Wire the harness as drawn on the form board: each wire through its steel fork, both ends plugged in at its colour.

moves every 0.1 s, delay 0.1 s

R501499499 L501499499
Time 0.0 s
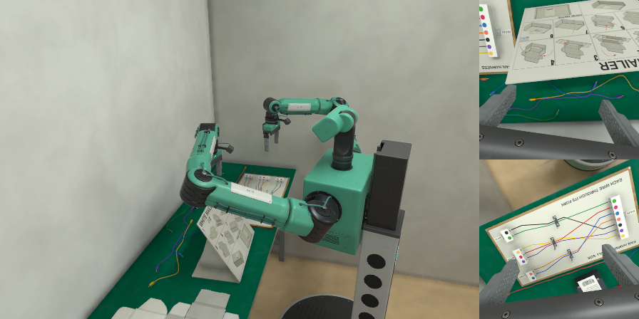C524 R538674665500600500453500412110e626632693 L467675578500600500452500412110e466632486

R501498499
R500496499e498496500 L500496499e499498501
R500492499e498492500 L500492499e499494501
R501489498e498489500 L501489498e500490501
R501486498e498487500 L501487498e500488501
R501483499e498484500 L501483499e499485501
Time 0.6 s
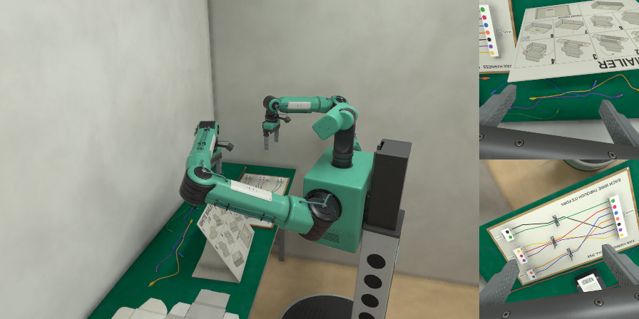C524 R538670665500600500453500412110e626628693 L467671578500600499452500412110e467628486

R500480499e498480500 L500480499e499482501
R501477499e498479500 L500477499e500480501
R501474499e497478500 L501475499e500479502
R501473499e497477500 L501473499e500478502
R500475498e497477500 L501475498e500478501
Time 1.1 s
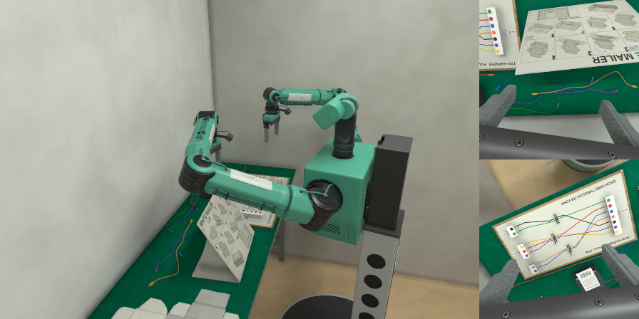C524 R538658665500600500453500412110e626616693 L467659578500600500452500412110e467616486

R500478498e498478500 L501478498e500479501
R501478499e498479500 L500478499e500480501
R501479499e498479500 L500479499e499481502
R501479499e498479500 L501480499e499481501
R501479498e498479500 L501479498e499480501
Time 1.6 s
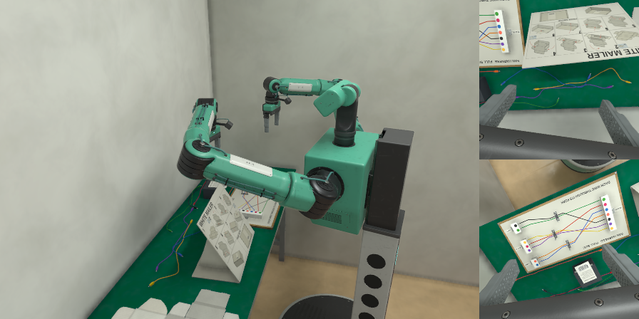C524 R538647665500600500453500412110e626605693 L467647578500600499452500412110e467605486

R501477498e498478500 L501477498e500479501
R501478499e498478500 L501478499e500480501
R500478499e497479500 L501479499e500480502
R500479499e497480500 L500479499e499481502
R501479498e498479500 L500479499e499481501
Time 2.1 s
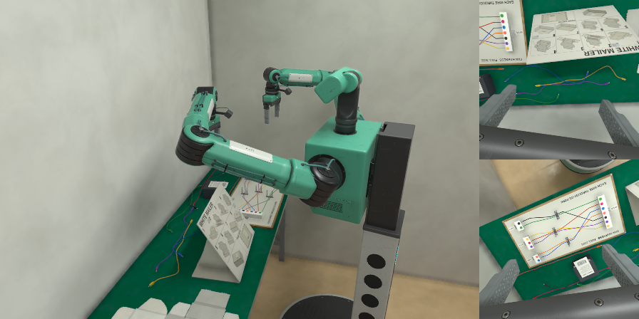C524 R538635665500600500453500412110e626593693 L467636578500600499452500412110e467593486

R501478498e498478500 L501478498e499480501
R501477499e498478500 L501478498e500479501
R501478499e498479500 L501479498e500480501
R501479499e498480500 L501480499e499481502
R500478498e497479500 L501478499e499480502
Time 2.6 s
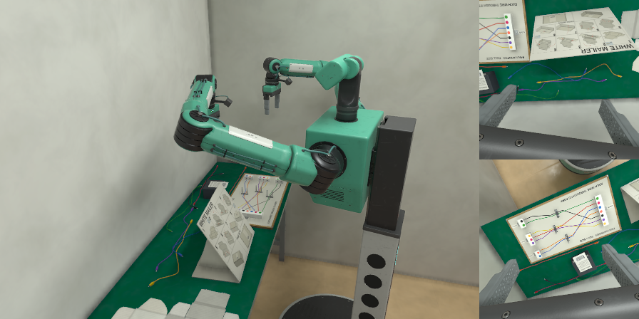C524 R538623665500600500453500412110e626582693 L467624578500600499452500412110e467582486

R500478498e497478500 L500478499e499480502
R501477498e498478500 L501477498e500479501
R501478499e498479500 L501478498e500480501
R501479499e498479500 L501479499e499481502
R501478499e498478500 L501478499e499480502
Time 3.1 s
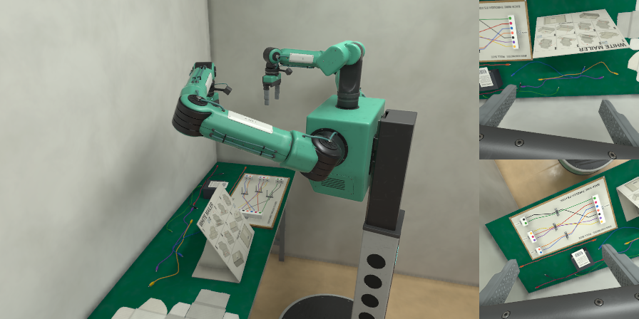C524 R538612665500600500453500412110e626571693 L467613578500600500452500412110e467571486

R501477498e497478500 L500477499e500479501
R501478498e497479500 L500478498e500480501
R501479498e497479500 L501479498e499481501
R500478499e497478500 L501479498e499480501
R500478499e497478500 L501479499e499480502
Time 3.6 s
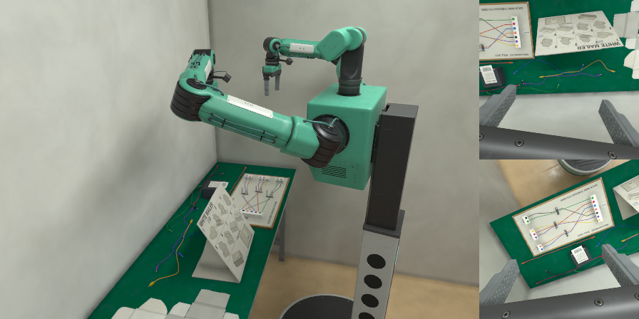C524 R538601665500600500453500412110e626559693 L467602578500600500452500412110e467559486

R501478498e498478500 L501478499e500480502
R501478498e498479500 L501478498e500480502
R501478498e497480500 L501478498e500481501
R501480499e497480500 L501480498e499482502
R501480499e498479500 L501480499e499481502
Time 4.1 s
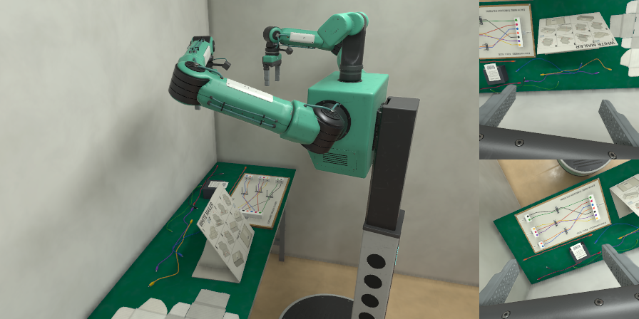C524 R538590665500600500453500412110e626548693 L467590578500600500452500412110e467548486

R501478498e497478500 L501479499e499480502
R501477498e497478500 L501477498e500479502
R501478498e497479500 L501478498e500480501
R501481498e497480500 L500481498e499482501
R501484499e498481501 L500485498e498483501
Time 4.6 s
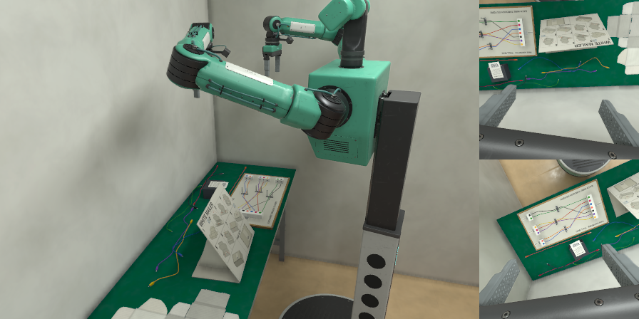C524 R538578665500600500453500412110e626537693 L467579578500600499452500412110e467537486

R500488499e498485501 L501488498e499486501
R500491498e497490500 L501491499e499492502
R501494498e497495500 Le500497502
hold
L501498498
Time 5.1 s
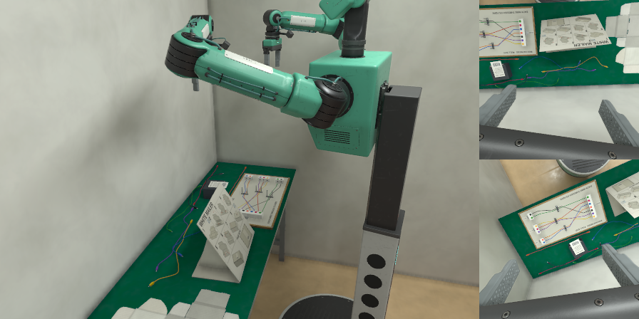C524 R538574665500600500453500412110e626532693 L467575578500600499452500412110e466532486

hold
hold
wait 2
R500500498
R499501497499501501500
R497503495497501501500
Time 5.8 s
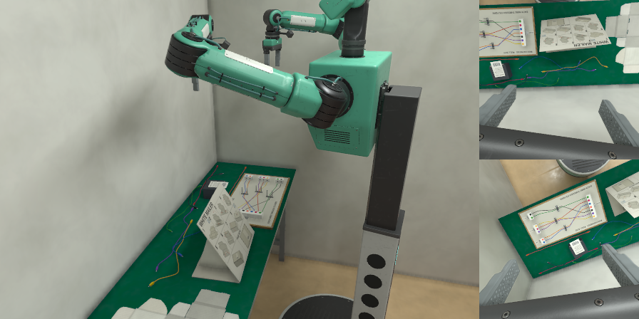C524 R538574665500600500453500412110e626533693 L467575578500600499452500412110e467532486

R496504493496501501500
R495506491495502501500
R494509489494503502500
R492510488493504502500e493510504
R491511486492504502500e492510504
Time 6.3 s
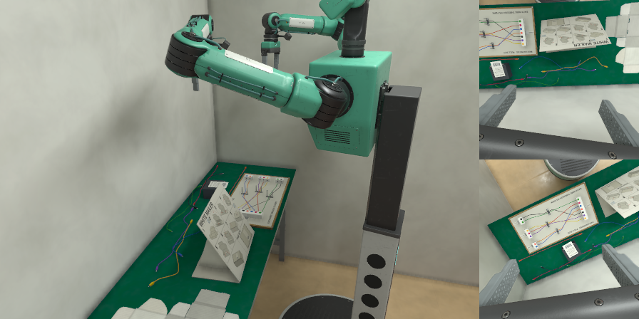C524 R534578661497600491449491414110e625536694 L467575578500600499452500412110e466532486

R490512484490505502500e491511504
R489513483489506502500e493513505
R489513481488507503500e493516505
R488514480487507503500e494517505
R488514479486508502500e494518505
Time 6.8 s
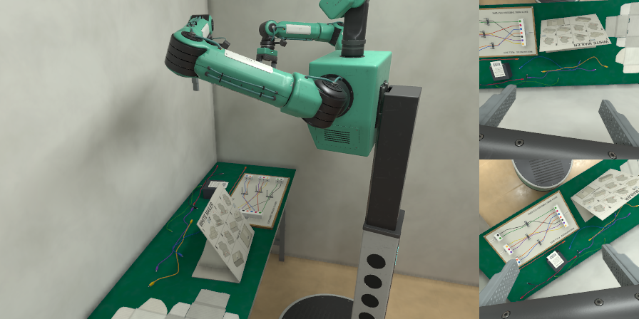C524 R528586653491596472441472424110e622543697 L467575578500600499452500412110e466532486

R487513479484510501500e493517504
R486513478483511501500e493519504
R485513479483513500500e495523505
R485512479482514500500e495523504
R485511480480515499500e498524504
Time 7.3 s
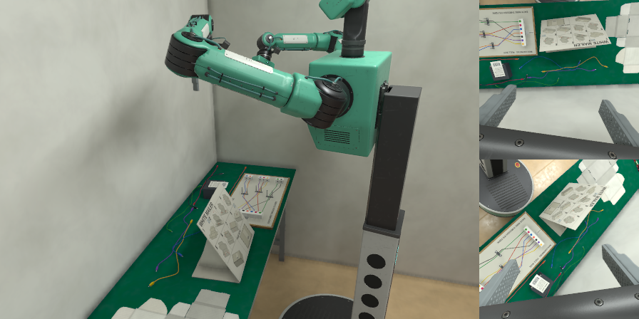C524 R520594642481583447428452450110e620554699 L467575578500600499452500412110e467532486

R485510482479516498500e498524503
R484510484479517497500e498523502
R484509487479518496500e500526502
R484509490478519495500e503527502
R484510494477520495500e504526501 Le499501502
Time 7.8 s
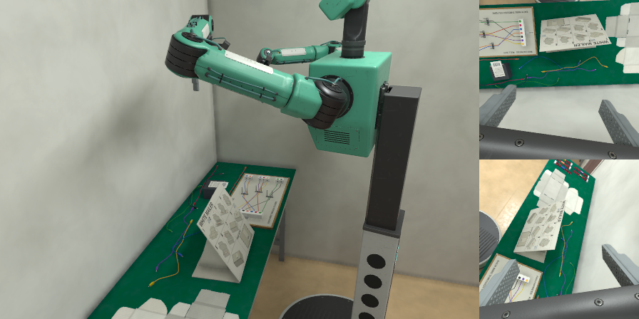C524 R511599634465559428416445496110e621567701 L467575578500600500452500412110e467532486

R483511498477521494500e506525500
R484511502477522492500e506526499
R485513507477523491500e508527498
R486516511476523490500e508526497
R487519515476524490500e510523497
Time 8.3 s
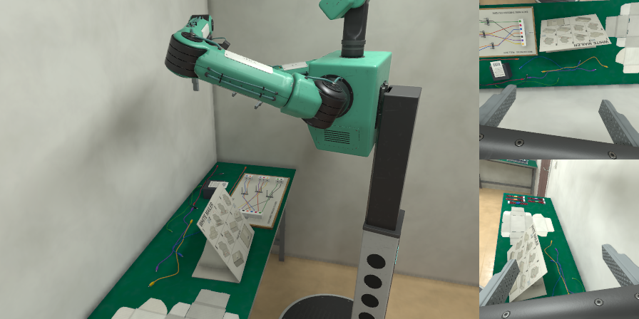C524 R502606636441533427420468550110e626580700 L467575578500600499452500412110e466532486

R489522520477525489500e511523496
R492526524477525488500e512523495
R496529527477525488500e514519495
R500533530478526488500e515519494
R503536532479526487500e516517494
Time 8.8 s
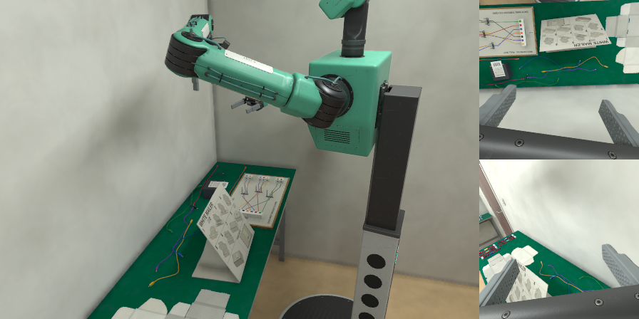C524 R498621649417521449451514586110e634591697 L467575578500600499452500412110e466532486

R508540533479527487500
R511541534480527487500
R513539533481528488500
R510533532482530491500
R507527530484531493500
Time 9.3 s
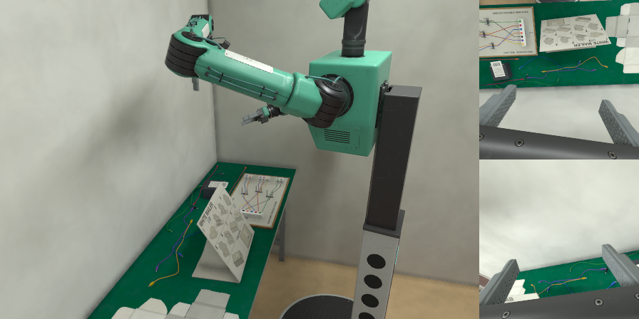C524 R502642668405529486504554584110e643599693 L467575578500600499452500412110e466532486

R506522527485532494500e501526491
R509520525486532494500e500531488
R516524522486531492500e502532486
R524529519485529490500e503531484
R530535515483527488500e506531482
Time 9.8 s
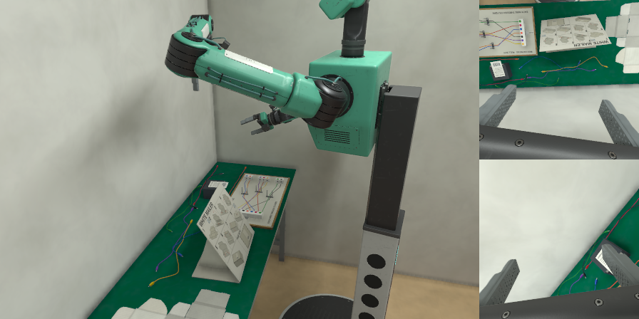C524 R509656683415544530553570548110e645614687 L467575578500600499452500412110e466532486

R534539510482525488500e507530481
R537540505482523488500e509528480
R539540500483520487500e510526479
R541538497483518487500e512524479
R543535494483517487500e513521479
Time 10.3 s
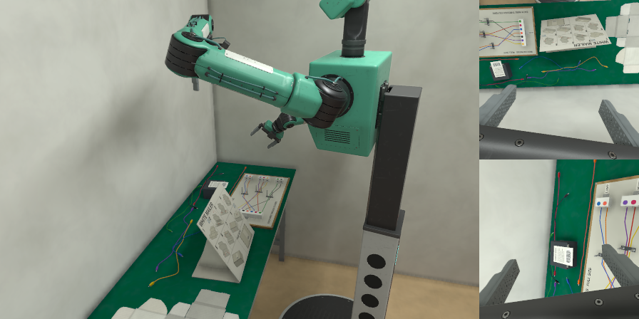C524 R529678686445573541579561497110e652627676 L467575578500600499452500412110e466532486

R544532491484516487500e513518479
R544529488484514487500e513516479
R542526486485513488500e513515480
R541523485486512489500e512512482
R538519485487510489500e511510483
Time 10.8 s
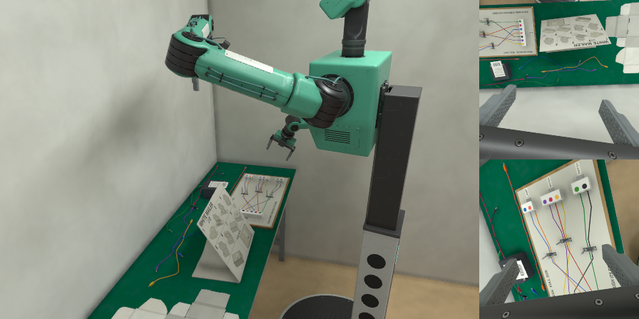C524 R552694681474593526584535459110e660634665 L467575578500600499452500412110e466532486

R536515485489509490500e510509484
R533512486490508491500e510508485
R529510486490507492500e509506487
R525508488492506493500e507505489
R522506490493505494500e506504490
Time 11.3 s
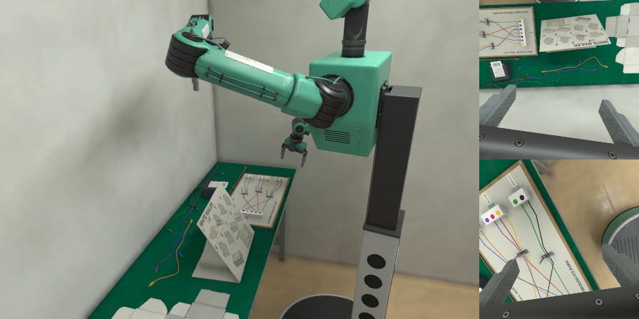C524 R570702673493599509580511441110e666637657 L467575578500600499452500412110e466532486

R519504491494504495500e505503492
R514502492496503497500e504502495
R510501495497502498500e502502497
R506500497
R502499498
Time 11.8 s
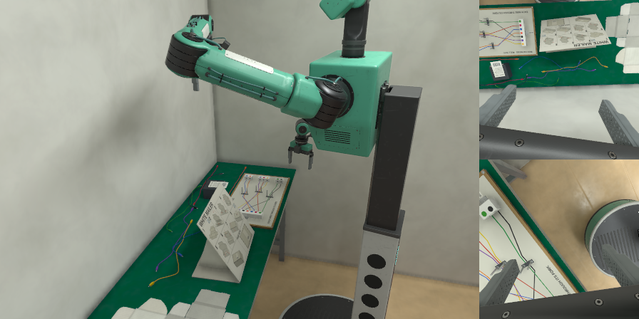C524 R578704670500600500577500436110e669638654 L467575578500600499452500412110e466532486

hold
hold
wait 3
R501498498
hold
hold
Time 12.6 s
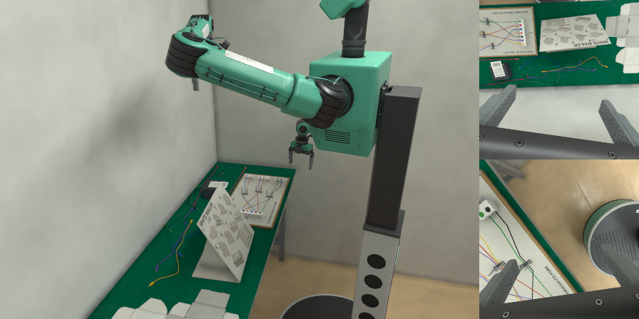C524 R578703669500600500577500436110e669638654 L467575578500600499452500412110e466532486

hold
B502498502
B509493507
B519485515
B528478523
B537472530
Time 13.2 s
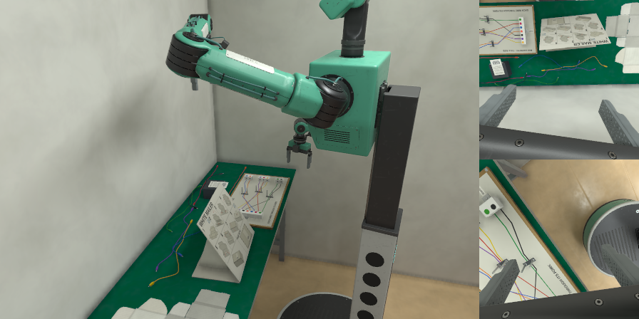C524 R571703674499600500579501439110e660638665 L463574579500600500455500411110e465533489

B544467536
B549463540
B550461542
B551461542
B550462541
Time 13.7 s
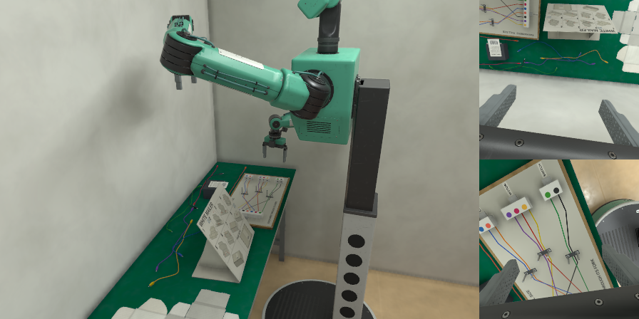C524 R538704697500600500587500451110e627638701 L444575588501600499468500405110e459532498

B547465538
B541469534
B534474528
B525481521
B515488513
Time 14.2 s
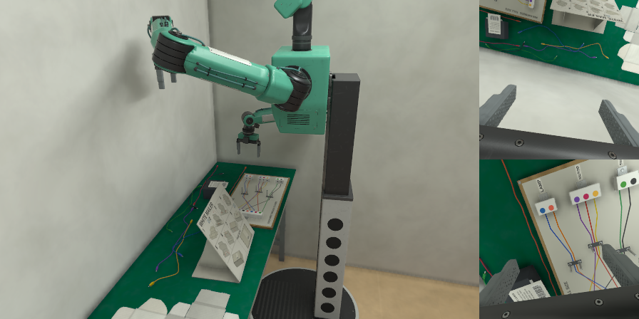C524 R506704712500600500592500462110e597638726 L426575593501600499480500402110e454532504

hold
hold
hold
hold
hold
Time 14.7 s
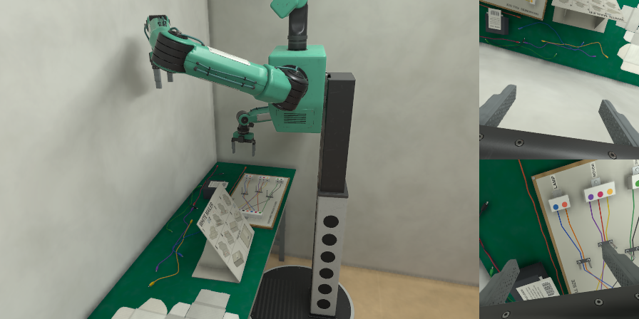C524 R503703713499600500593501463110e594638727 L426574592500600500482500402110e454532504

hold
hold
hold
hold
hold
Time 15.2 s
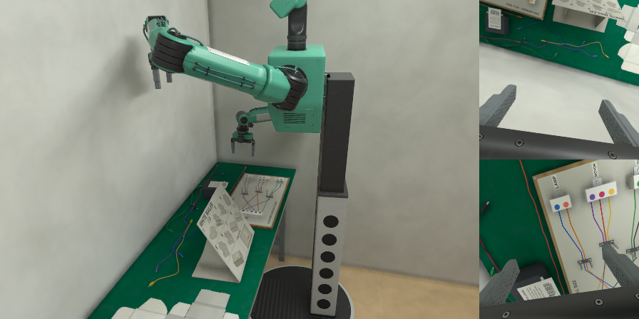C524 R503703713500600500593500463110e594638727 L425575593501600500482500402110e454532505

R500500501500500500497 L502505501500502500497
R500501503501500500488 L503512504500504500488
R501503507 L507522508500507500500
R501505510502499499487 L511530511500509500487
R501506513503499499500 L513539515500512500500
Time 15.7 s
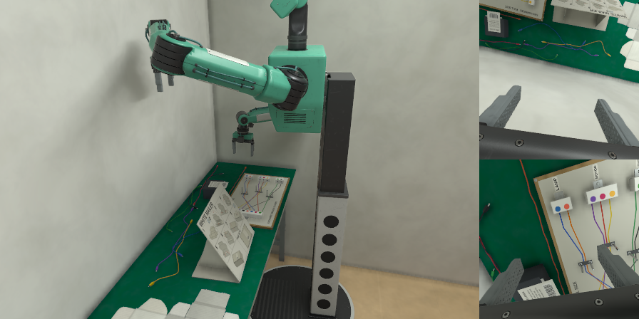C524 R503705716500600501593500463088e594637728 L427582595501600499474500403088e451537506

R501506514503499499487 L514545517500514500487e489519512
R501507515503499499500 L515548518501515500500e489521514
R501507515503500499487 L515548518501516500487e489523516
R501507515503500499500 L515548518500516500500e489524517
R501507515504499499489 L515547518500515501489e490522518
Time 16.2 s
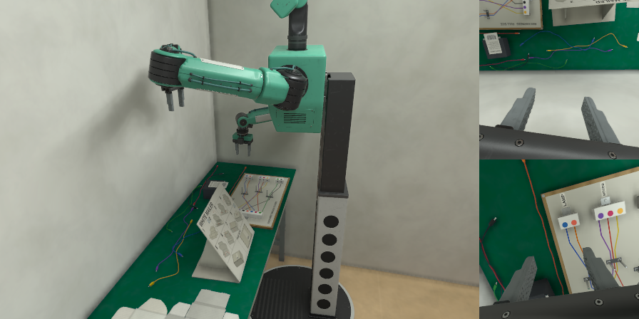C524 R503709724502600506594500465059e592637729 L434607605501600499449500414059e446548514

R501507515504499499500 L515547518501515500500e491523518
R501507514503499499490 L515547518501515500490
R501507515503499499500 L515548517500515500500
R501506515503499499492 L515548517500515500492
R501506515503500499500 L514547518501515500500
